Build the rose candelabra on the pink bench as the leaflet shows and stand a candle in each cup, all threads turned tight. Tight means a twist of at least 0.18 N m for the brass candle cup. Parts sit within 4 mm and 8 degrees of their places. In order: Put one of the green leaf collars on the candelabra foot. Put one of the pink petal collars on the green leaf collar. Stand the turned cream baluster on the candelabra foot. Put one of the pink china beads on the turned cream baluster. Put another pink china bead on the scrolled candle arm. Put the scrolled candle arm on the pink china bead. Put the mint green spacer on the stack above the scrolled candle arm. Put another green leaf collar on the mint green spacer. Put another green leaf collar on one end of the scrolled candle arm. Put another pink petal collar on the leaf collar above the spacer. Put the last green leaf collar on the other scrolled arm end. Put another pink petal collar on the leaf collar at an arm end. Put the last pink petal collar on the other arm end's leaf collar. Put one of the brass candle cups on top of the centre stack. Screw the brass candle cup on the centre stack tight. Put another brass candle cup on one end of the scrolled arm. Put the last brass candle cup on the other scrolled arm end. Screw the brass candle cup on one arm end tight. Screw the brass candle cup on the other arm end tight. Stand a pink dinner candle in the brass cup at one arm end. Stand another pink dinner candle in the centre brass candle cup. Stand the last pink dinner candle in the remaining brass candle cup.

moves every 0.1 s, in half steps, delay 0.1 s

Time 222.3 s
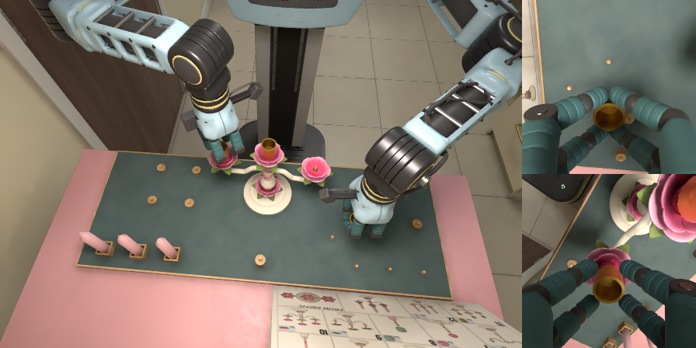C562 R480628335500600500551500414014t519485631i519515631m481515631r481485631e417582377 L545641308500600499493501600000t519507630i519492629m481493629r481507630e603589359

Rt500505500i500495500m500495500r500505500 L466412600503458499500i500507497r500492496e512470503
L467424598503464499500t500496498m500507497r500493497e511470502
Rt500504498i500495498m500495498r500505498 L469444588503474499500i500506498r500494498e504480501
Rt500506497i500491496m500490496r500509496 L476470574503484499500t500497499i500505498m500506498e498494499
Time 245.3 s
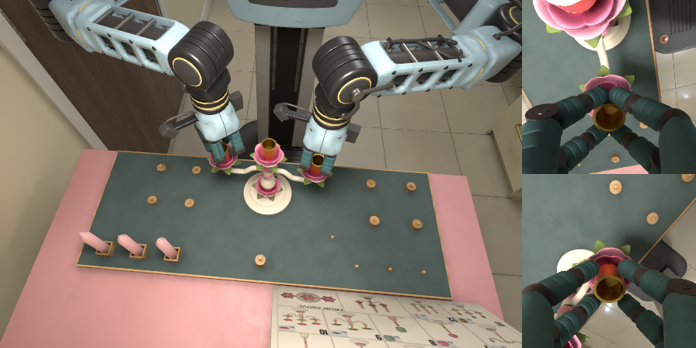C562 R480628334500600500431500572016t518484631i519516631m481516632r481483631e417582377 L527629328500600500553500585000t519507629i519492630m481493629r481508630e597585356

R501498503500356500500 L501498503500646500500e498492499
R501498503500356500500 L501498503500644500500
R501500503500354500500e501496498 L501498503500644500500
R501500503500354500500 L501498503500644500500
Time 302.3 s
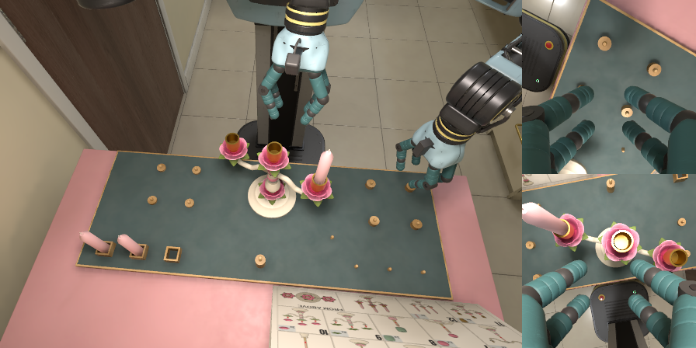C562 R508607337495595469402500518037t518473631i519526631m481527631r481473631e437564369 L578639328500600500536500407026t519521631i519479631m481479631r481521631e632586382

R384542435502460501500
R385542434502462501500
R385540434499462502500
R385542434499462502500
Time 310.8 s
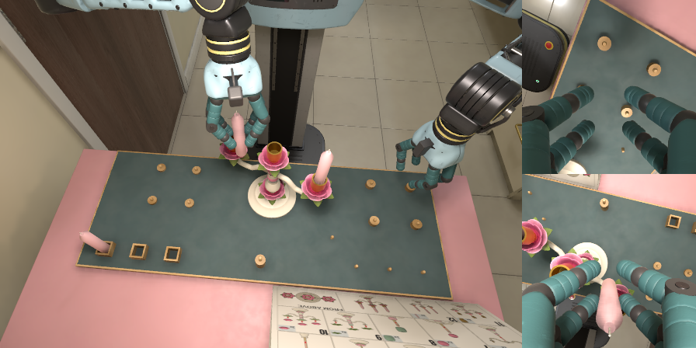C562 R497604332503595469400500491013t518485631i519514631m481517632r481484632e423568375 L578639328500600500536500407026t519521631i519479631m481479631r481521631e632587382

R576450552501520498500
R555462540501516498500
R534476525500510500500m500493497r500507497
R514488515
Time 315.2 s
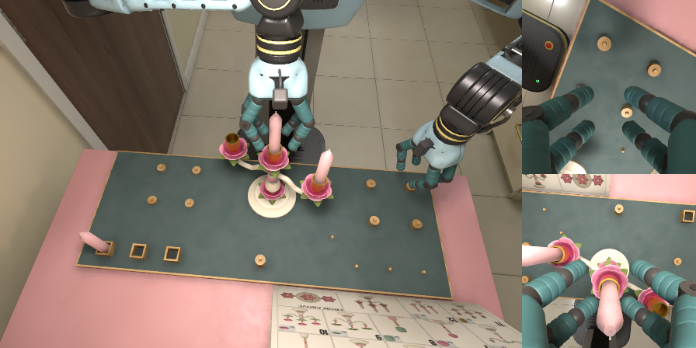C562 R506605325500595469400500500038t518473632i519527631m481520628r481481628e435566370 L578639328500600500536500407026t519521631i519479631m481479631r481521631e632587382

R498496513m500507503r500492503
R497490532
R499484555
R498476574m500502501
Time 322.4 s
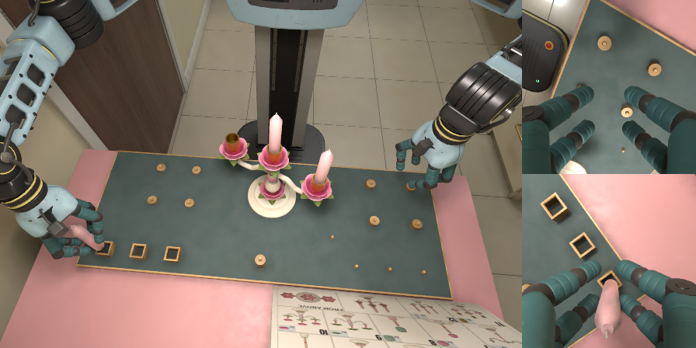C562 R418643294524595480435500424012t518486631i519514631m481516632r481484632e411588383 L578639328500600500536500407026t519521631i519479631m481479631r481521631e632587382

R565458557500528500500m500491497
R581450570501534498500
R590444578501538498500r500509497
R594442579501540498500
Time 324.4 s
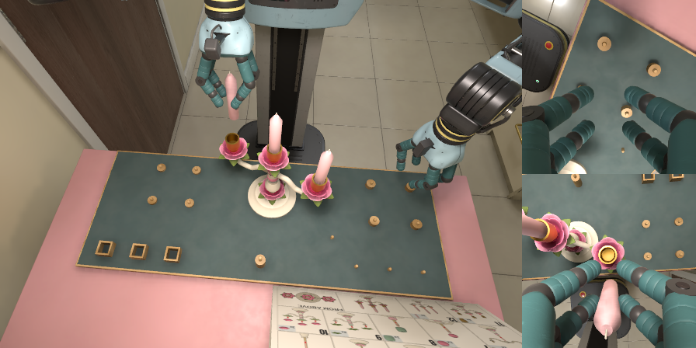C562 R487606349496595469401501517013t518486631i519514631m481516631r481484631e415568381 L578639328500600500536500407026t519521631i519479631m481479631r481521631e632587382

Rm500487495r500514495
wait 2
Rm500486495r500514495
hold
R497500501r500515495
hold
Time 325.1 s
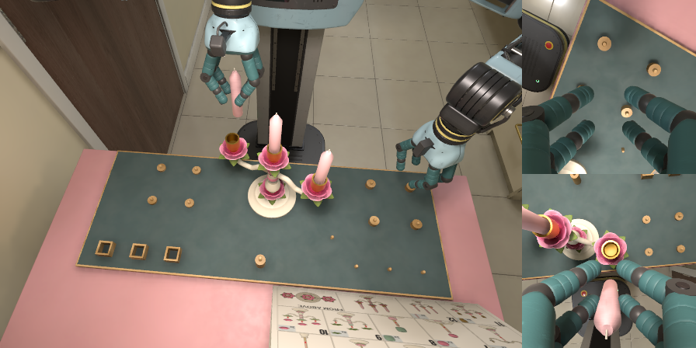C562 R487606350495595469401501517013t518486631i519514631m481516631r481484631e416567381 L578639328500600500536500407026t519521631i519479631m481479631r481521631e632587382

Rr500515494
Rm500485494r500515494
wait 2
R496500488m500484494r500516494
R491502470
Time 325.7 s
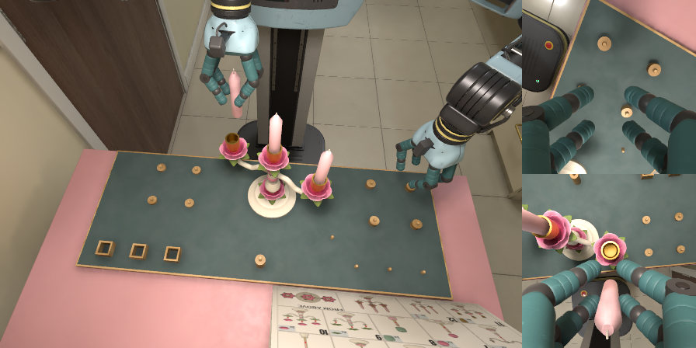C562 R487606349496595469401501517013t518486631i519514631m481516631r481484631e416568381 L578639328500600500536500407026t519521631i519479631m481479631r481521631e632587382

R489502449
R486502439r500516493
R488502446498500499500m500483493
R489502459
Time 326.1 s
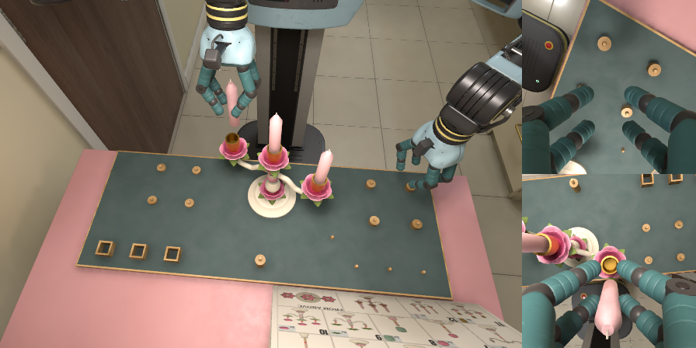C562 R485607341496595470401501517013t518486631i519514631m481516631r481485631e416569380 L578639328500600500536500407026t519521631i519479631m481479631r481521631e632587382

R494506477
R497510491r500516493
R498514499
R499516502m500482493r500517493
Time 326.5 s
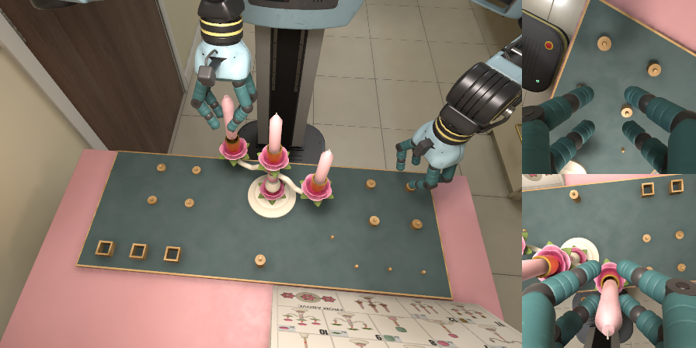C562 R485608337496595469401501517013t518486631i519514631m481516631r481485631e416570380 L578639328500600500536500407026t519521631i519479631m481479631r481521631e632587382

R499516502
R501514503
R501510503m500482492
Rm500481492
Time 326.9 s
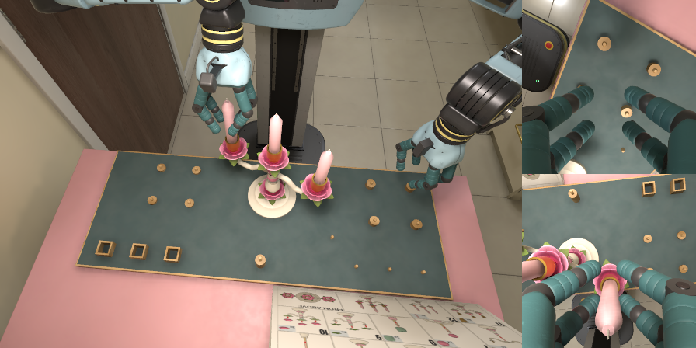C562 R485611336496595469402501517013t518486631i519514631m481516631r481485631e416571379 L578639328500600500536500407026t519521631i519479631m481479631r481521631e632587382

hold
Rr500517492
hold
Rr500518492
Rm500480492
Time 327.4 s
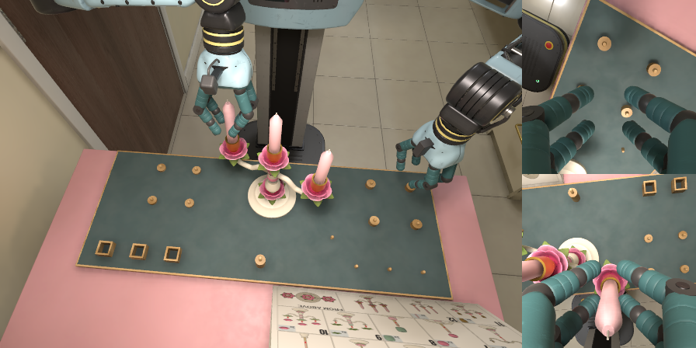C562 R485611336496595469401501517013t518486631i519514631m481516631r481485631e416571379 L578639328500600500536500407026t519521631i519479631m481479631r481521631e632587382

R499502502
R499506502m500480491
R498512503
R498516503
R498514503t500488500i500512500m500492494r500506495
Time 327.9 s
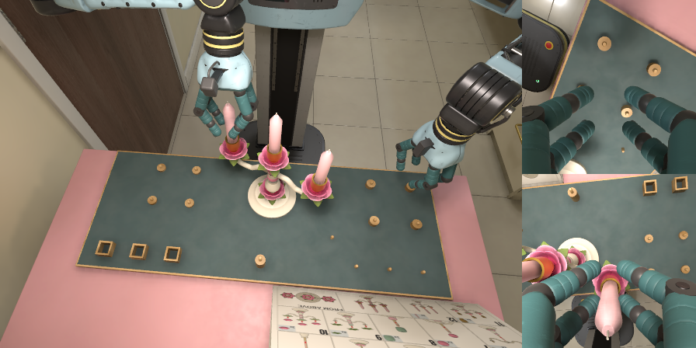C562 R485613336496595469401501517013t518486631i519514631m481516631r481485631e416572379 L578639328500600500536500407026t519521631i519479631m481479631r481521631e632587382

Rt500487500i500513500m500495494r500503495
Rm500498495r500501496
Rm500500497r500500497
Rm500502499r500498499
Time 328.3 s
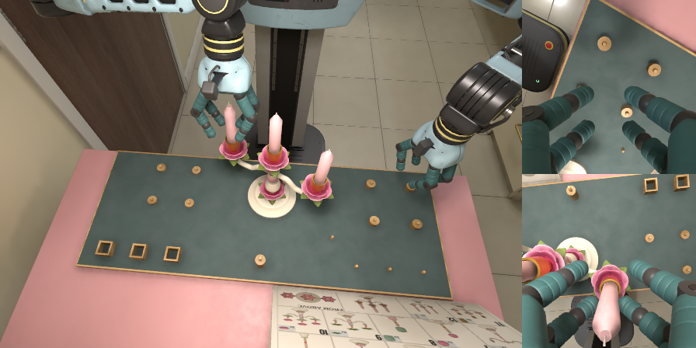C562 R485614336496595469401501517038t518473631i519527631m481517627r481482628e416573380 L578639328500600500536500407026t519521631i519479631m481479631r481521631e632587382

Rm500504500r500497500
Rm500505501r500495501
Rm500508503r500493502
R501496513m500508503r500493503
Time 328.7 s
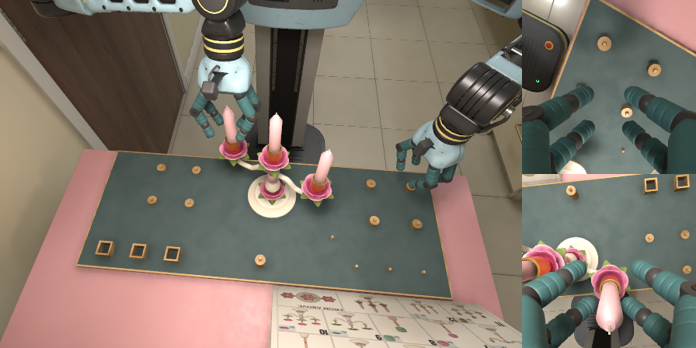C562 R485614336496595469401501517038t518473631i519527631m481522629r481477629e416573380 L578639328500600500536500407026t519521631i519479631m481479631r481521631e632587382

R504492529
R508486549
R509480564m500502501r500498501
R503476577503500499500
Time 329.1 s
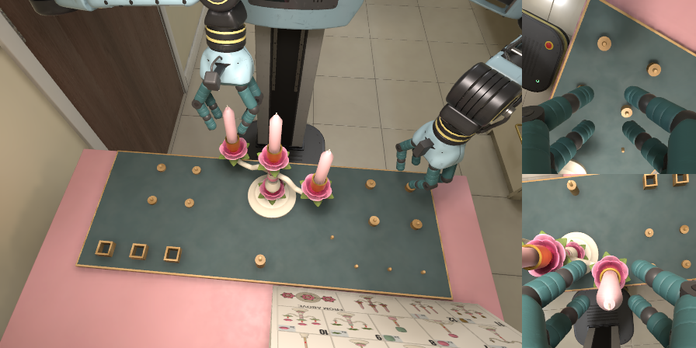C562 R486612343496595469401501517038t518473631i519527631m481527631r481473631e415572380 L578639328500600500536500407026t519521631i519479631m481479631r481521631e632587382

R487474586506500499500
R458478580514500497500
R421486560521500497500
R391496525528500498500
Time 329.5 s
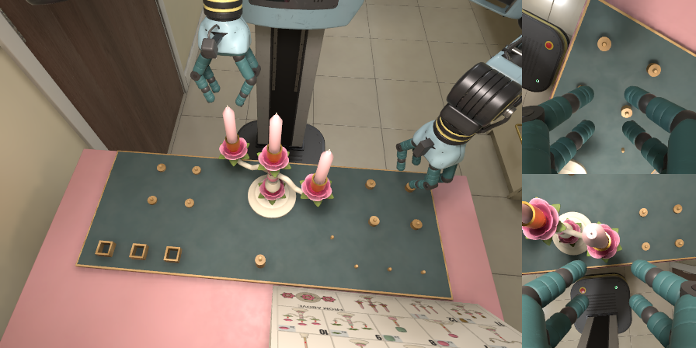C562 R479608356497597475401502517038t518473631i519527631m481528631r481472631e409571386 L578639328500600500536500407026t519521631i519479631m481479631r481521631e632587382

R376506490531500497500e437522578
R381524465529500496500
R395550452526500498500
R415578447520500499500
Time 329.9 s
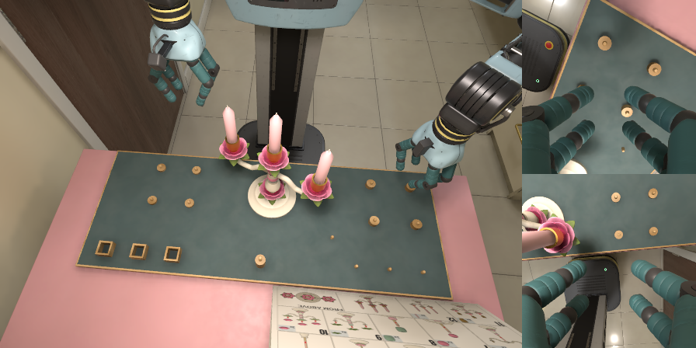C562 R462612352500599490401502517038t518473631i519527631m481528631r481472631e399575398 L578639328500600500536500407026t519521631i519479631m481479631r481521631e632587382

R434600448514500500500
R448608448509500501500
R457608453507500500500
R464596461504500501500
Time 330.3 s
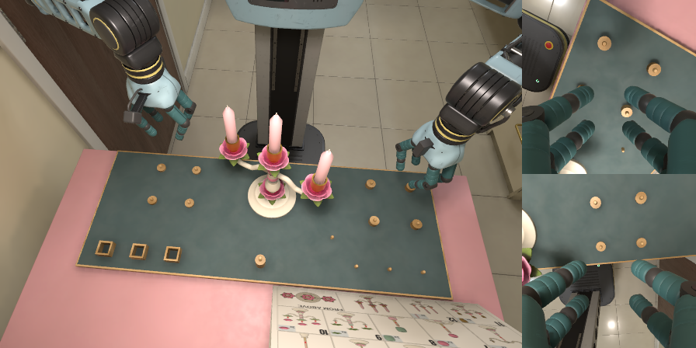C562 R451631342500600499401500517038t518473631i519527631m481528631r481472631e399582399 L578639328500600500536500407026t519521631i519479631m481479631r481521631e632587382

R473576469503500499500
R482550480
R490526490
R495510497499500502500
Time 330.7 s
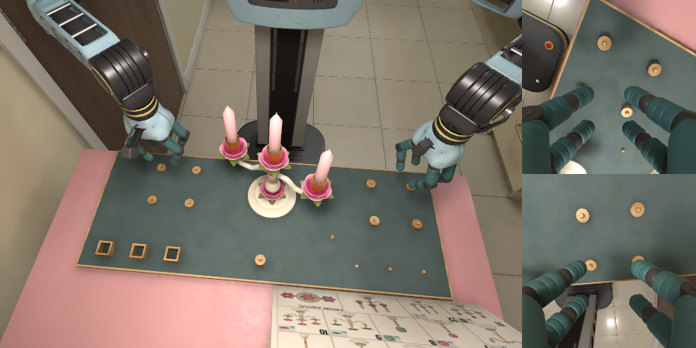C562 R448639339501600500401500517038t518473631i519527631m481528631r481472631e399585398 L578639328500600500536500407026t519521631i519479631m481479631r481521631e632587382

hold
hold
hold
hold
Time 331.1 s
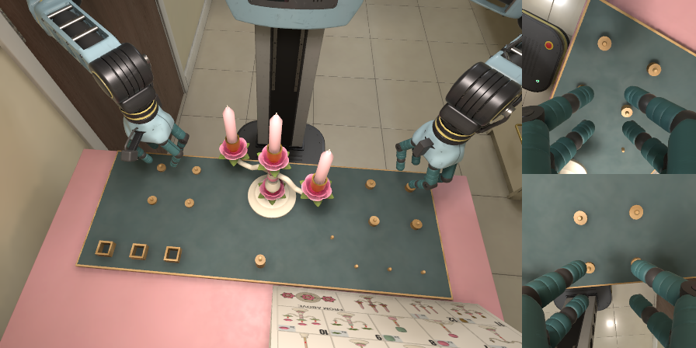C562 R448639339500600500401500517038t518473631i519527631m481528631r481472631e399585398 L578639328500600500536500407026t519521631i519479631m481479631r481521631e632587382

hold
hold
hold
hold
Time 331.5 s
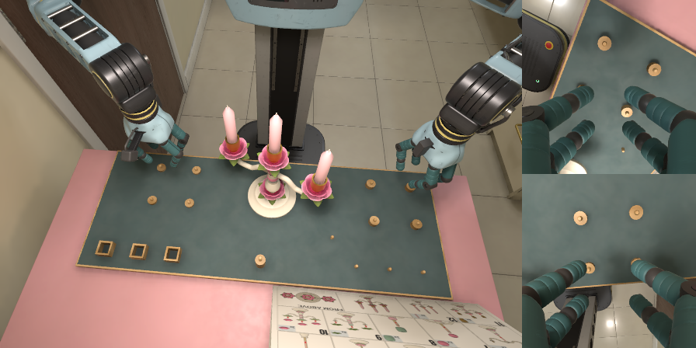C562 R448639339500600500401500517038t518473631i519527631m481528631r481472631e399585398 L578639328500600500536500407026t519521631i519479631m481479631r481521631e632587382

hold
hold
hold
hold
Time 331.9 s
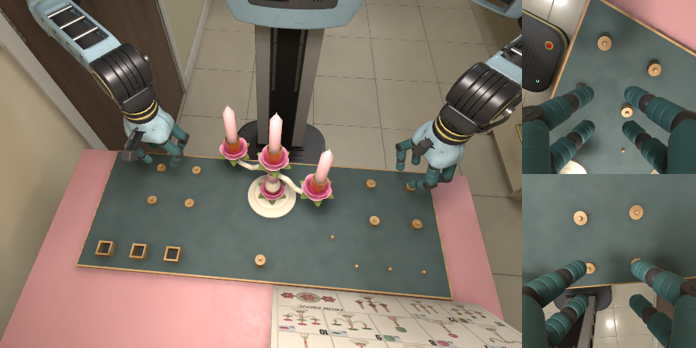C562 R448639339500600500401500517038t518473631i519527631m481528631r481472631e399585398 L578639328500600500536500407026t519521631i519479631m481479631r481521631e632587382

done
